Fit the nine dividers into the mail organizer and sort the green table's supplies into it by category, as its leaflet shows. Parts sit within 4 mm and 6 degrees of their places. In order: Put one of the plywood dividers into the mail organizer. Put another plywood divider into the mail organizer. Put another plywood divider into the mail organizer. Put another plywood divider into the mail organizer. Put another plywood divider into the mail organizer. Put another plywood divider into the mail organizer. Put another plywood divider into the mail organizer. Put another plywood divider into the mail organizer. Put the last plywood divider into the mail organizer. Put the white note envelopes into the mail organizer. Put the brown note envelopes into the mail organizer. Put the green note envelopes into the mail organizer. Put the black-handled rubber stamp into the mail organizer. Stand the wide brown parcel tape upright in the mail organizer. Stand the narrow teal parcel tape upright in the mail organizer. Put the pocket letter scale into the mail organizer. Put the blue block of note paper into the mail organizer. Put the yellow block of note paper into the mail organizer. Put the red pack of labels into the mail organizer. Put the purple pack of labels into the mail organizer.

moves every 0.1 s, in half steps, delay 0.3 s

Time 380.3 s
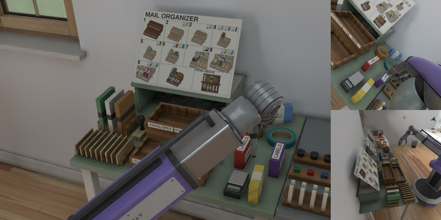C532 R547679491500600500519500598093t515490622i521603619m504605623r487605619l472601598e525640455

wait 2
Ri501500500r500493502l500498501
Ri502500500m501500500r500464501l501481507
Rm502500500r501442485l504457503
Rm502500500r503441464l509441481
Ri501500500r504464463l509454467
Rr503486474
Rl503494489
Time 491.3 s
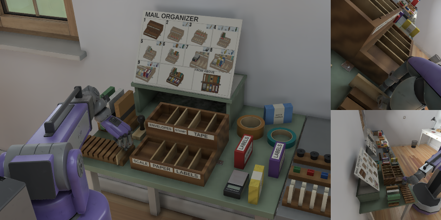C532 R444743577500600500591500459003t515540621i523558622m506556623r492530572l483531563e417687560

R504446502t500507498i500501500r500499496l500500498
R508430506498502496500r500500496
R519416519493500490500t500506498i500499500
R532412534487500485500t500505498i500497499m500495497
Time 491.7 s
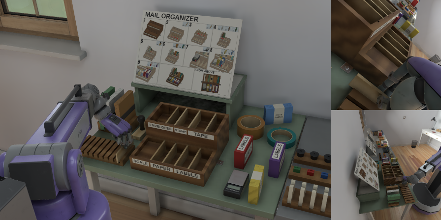C532 R444738577500600500591500459003t516540622i523558622m506556623r492529568l484531559e417682560

R548416547485500483500t499505498r500501498
R557426553485500481500
R567438560485498479500
R575450564485498479500
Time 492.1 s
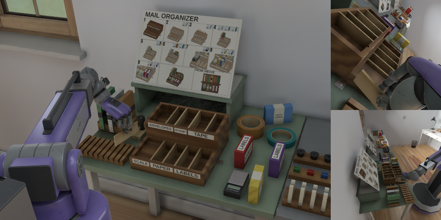C532 R449721582508599493591490459003t516540622i524559622m506555623r492529566l483531557e419670570

R581466564485500481500i499499500m500496498l501500502
R583480562487500481500
R573502552491498485500
R560520539493498490500
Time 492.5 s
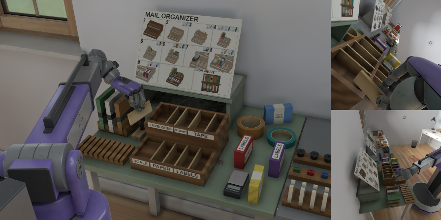C532 R464709595521596482588473462003t516539622i524559622m506555622r492529565l483531557e427666588

R537530522
R518528509
R506518498
R502508496
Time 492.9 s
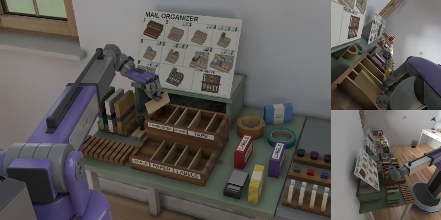C532 R478710605529592475586463464003t516539622i523560622m507555622r492529566l483531558e435672599

hold
hold
hold
R500498498500492500500
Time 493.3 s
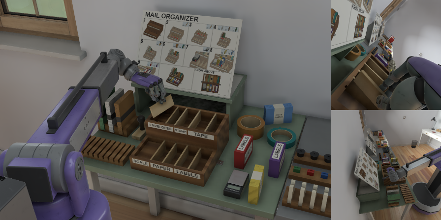C532 R479714605530592475586463464003t516539622i523560622m507555622r492529566l483531558e436675599

R498498498498480500500
R498500496496470502500
R498500496496466504500
R498500496496472502500
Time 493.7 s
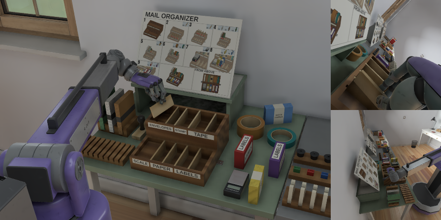C532 R479714606531592477588463471003t516539622i523560622m507555622r492529566l483531558e434675597

hold
R500502498
R502506498
R500506498502498500500
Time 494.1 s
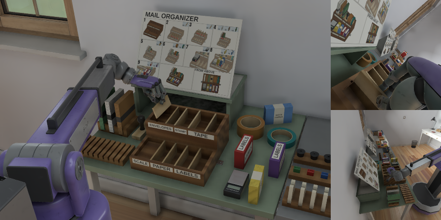C532 R479714605534592480592463488003t516539622i523560622m507555622r492529566l483531558e432675590

R498504500502494500500t498505498m499496499
R498502500500494500500
R500502498500498500500
R502500498500502502500
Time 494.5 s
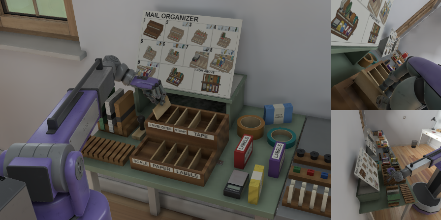C532 R479716606534592481592463490003t516539622i523560622m507555623r492529566l483531558e432676589

hold
hold
hold
hold
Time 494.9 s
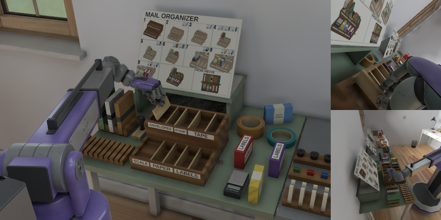C532 R479716606534592481593464490003t515539622i523560622m506555623r492529566l483531558e432676590

R502500498502500498500
R502502496506500496500
R500504494508500496500
R498504494508502496500
R496502498506508496500
R496502498504508498500
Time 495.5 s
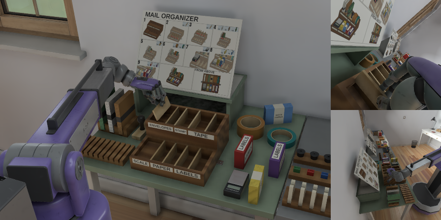C532 R479717606535592483592463489003t515539622i523560622m506555623r492529566l483531558e432677588

R500502496504500498500
hold
R502500496502498500500
hold
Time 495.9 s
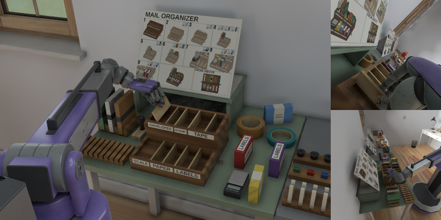C532 R478717606537592486591461484003t515539622i523559622m506555623r492529566l483531558e431678588

hold
R502498496502502504500
R504496496504504508500
R504496498504506508500
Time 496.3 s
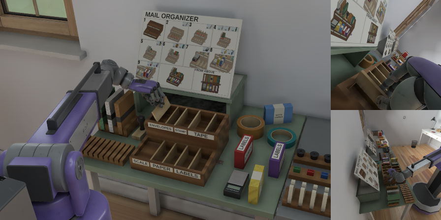C532 R478717605537592487591461485003t515539622i523559622m506555623r492529566l483531558e431678587

R502500498504506504500
R500500496504502500500
R500500494504498498500
R500500496504498498500
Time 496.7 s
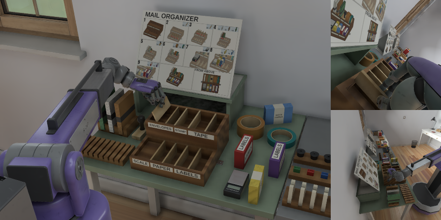C532 R478717605533594488592465481003t515539622i523559622m506555623r492529566l483531558e432676588

R500500496
hold
hold
R504498496504500508500m500495497
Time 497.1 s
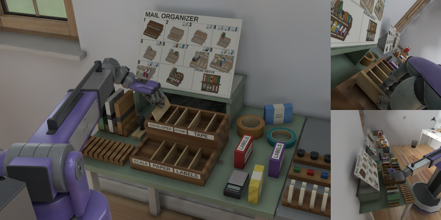C532 R478717605534594491592465481003t515539622i523559622m506555623r492529566l483531558e432677587

R508498494507500516500
R510498493509500519500
R510496493509500521500
R513498491511500525500
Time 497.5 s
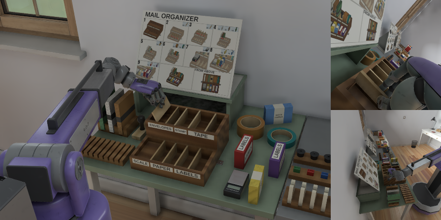C532 R478718605528596493593471480003t515539622i523559622m506555623r492529566l483531558e434675585

R517500491514500529500
R517502491514500531500
R515504491514500529500
R510514493509500519500
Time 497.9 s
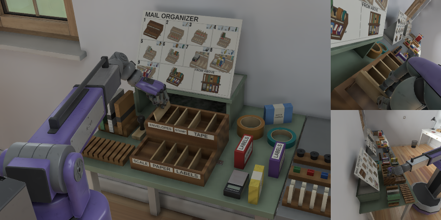C532 R480718604511599501597489478003t515539622i523559622m507555622r492529566l483531558e442669581

R504522496
R500528498
R500528498
R502524498
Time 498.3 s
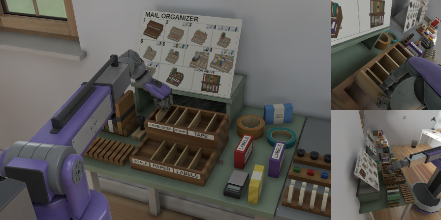C532 R482721603497600507597504478003t515539622i523559622m507555622r492529566l483531558e449668578

R502518498
R500510496
hold
hold
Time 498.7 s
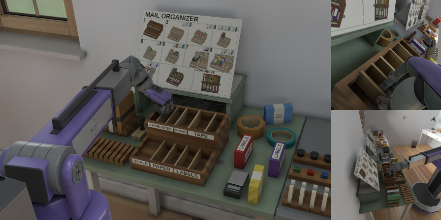C532 R482727603497600507597504478003t515539622i523559622m507555622r492529566l483531558e449673578

hold
R500498498t500503499i500499500m500498499r500500499l500500501
R500496498t501500500i500501500m500501500r500500499l499500500
Rt500499500r500500499l501500500
R502494498i500501500r499500500l501500500
R502482498t499499500i500501500m500501500r500500501
R498466500t500501500i500499500m500499500r500500501
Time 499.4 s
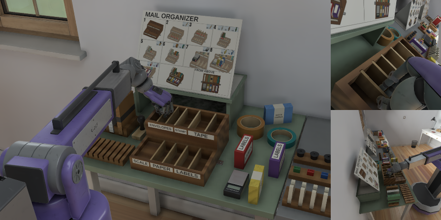C532 R482727603497600507597504478005t515538622i523560622m507556623r492529565l482531558e449673578

R482448507t500498500i500502500m500502500r500500499
R461438516t500493500i500508500m500508500r500500503l500499504
R440436529t500489500i500510500m500512500r499501507l499501508
R426442536500502500500i501509500r499501506l499501507
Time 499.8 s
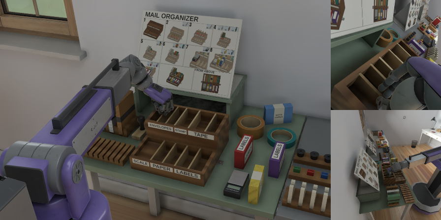C532 R481722604497600507597504478006t515538622i523560622m507556623r492529566l483531558e448668578

R416452542498510500500i501504500r499502505l500501504
R414460543496518500500r500501503l500501502
R409472545494522500500i500499500r500501503l500501502
R407482547492522500500i500498500l500501502
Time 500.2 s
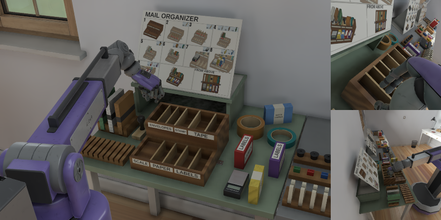C532 R468709610498600507597504476027t515528622i523571623m507568623r492530573l482531565e435658586

R407494547492522500500i500497500r500500502l500501505
R414508543494520500500i500498500r500500502
R428520536496512502500l500500502
R447526525l500500501
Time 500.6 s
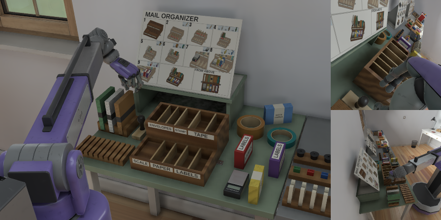C532 R448704620500600503592501461028t515527622i524570623m507569623r491531576l482532567e418655603

R471526512
R490520503
R498512500
hold
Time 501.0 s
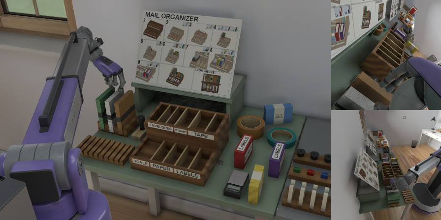C532 R434709627500600500589500455027t515527622i524568623m507569623r491531578l482532570e408659611

hold
hold
hold
R500510498
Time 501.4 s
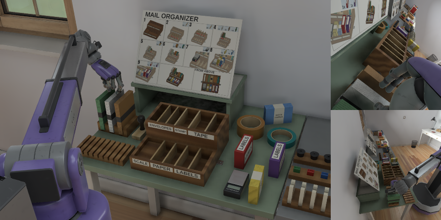C532 R433711628500600500589500455027t515527622i524568623m507569623r491531578l482532570e408661612

R500522496
R500526496
R502524498t500501500i500497500m500499500
R502516498t500505500i500493499m500495500
Ri500493499
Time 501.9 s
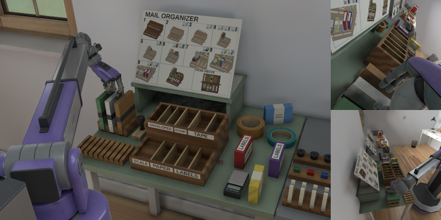C532 R433715628500600500589500455027t515527622i524568623m507569623r491531578l482532570e408664611

Rt500504500i500495499m500495500
R500498498t500499500i500502500m500495500
Rm500495500
Rt500505498i499500500m499499499
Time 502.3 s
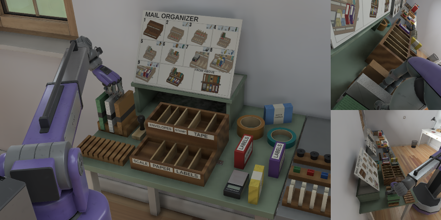C532 R433718628500600500589500455018t515530622i524563623m507563623r491531578l482532570e408666612

Rt501515496i499495499m499497498r500499496l501500498
Rt502522492i499491498m499493496l502499496
Rt503520492i499490497m500489495r500499496
Rt502519493r500499496l502499496
